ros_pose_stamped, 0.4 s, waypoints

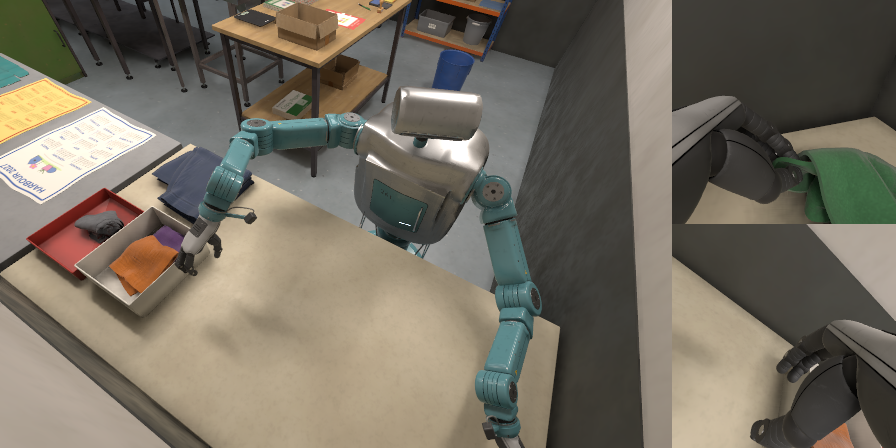R 718 -305 958, 9 -1 -100, 99 -13 9, 56, tips 15 11 124, 21 82 125, 4 82 125. L 738 535 837, 73 2 -69, 0 -100 -3, 0, tips 16 -42 122, 21 -57 124, 4 -55 123. Base. Camera 917 165 1684, -55 -28 -79, -54 84 7
right_pose: {position: {x: 0.7182, y: -0.3048, z: 0.9583}, orientation: {x: 0.752, y: 0.658, z: 0.031, w: 0.032}}
right_gripper: {position: 0.0557}
right_thumb: {thumb_x: 0.0149, thumb_y: 0.0115, thumb_z: 0.1243}
right_index: {index_x: 0.0212, index_y: 0.0820, index_z: 0.1255}
right_middle: {middle_x: 0.0039, middle_y: 0.0824, middle_z: 0.1252}
left_pose: {position: {x: 0.7376, y: 0.5352, z: 0.8370}, orientation: {x: -0.918, y: 0.006, z: -0.396, w: 0.012}}
left_gripper: {position: 0.0000}
left_thumb: {thumb_x: 0.0164, thumb_y: -0.0416, thumb_z: 0.1224}
left_index: {index_x: 0.0214, index_y: -0.0567, index_z: 0.1243}
left_middle: {middle_x: 0.0040, middle_y: -0.0552, middle_z: 0.1232}
base: {forward: 0.0000, left: 0.0000, turn_left: 0.000}

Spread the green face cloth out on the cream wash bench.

right_pose: {position: {x: 0.7181, y: -0.3049, z: 0.9583}, orientation: {x: 0.752, y: 0.658, z: 0.031, w: 0.032}}
right_thumb: {thumb_x: 0.0151, thumb_y: 0.0116, thumb_z: 0.1242}
right_index: {index_x: 0.0212, index_y: 0.0822, index_z: 0.1255}
right_middle: {middle_x: 0.0039, middle_y: 0.0825, middle_z: 0.1252}
left_pose: {position: {x: 0.7182, y: 0.5090, z: 0.8853}, orientation: {x: -0.917, y: 0.076, z: -0.389, w: 0.040}}
left_thumb: {thumb_x: 0.0177, thumb_y: -0.0563, thumb_z: 0.1162}
left_index: {index_x: 0.0200, index_y: -0.0464, index_z: 0.1202}
left_middle: {middle_x: 0.0043, middle_y: -0.0540, middle_z: 0.1223}
base: {forward: 0.0000, left: -0.0002, turn_left: 0.000}
